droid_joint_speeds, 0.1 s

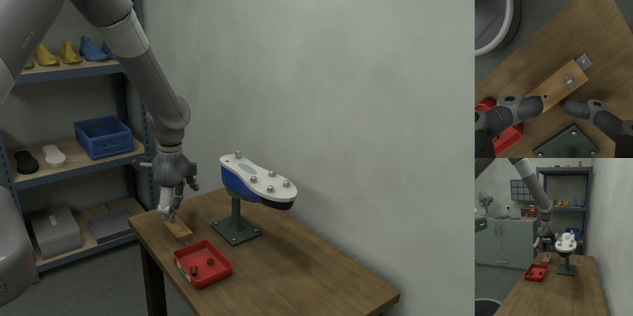R joints -21 38 -1 113 -3 33 -38, 525 184 73, 0 4 -100, 70 71 3, 24, tips 0 -25 158, 30 125 157, 0 22 160, -30 121 160. Torso joints 748. Camera 128 -648 644, 54 73 -41, 81 -59 0

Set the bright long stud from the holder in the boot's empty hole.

[-0.41, 0.10, -0.31, -0.18, 0.13, 0.16, 0.86, 0.84, 0.000, 0.000, 0.000, 0.000, 0.000, 0.000, 0.000, 0.000, 0.000, 0.000, -0.011, 0.007, 0.000]
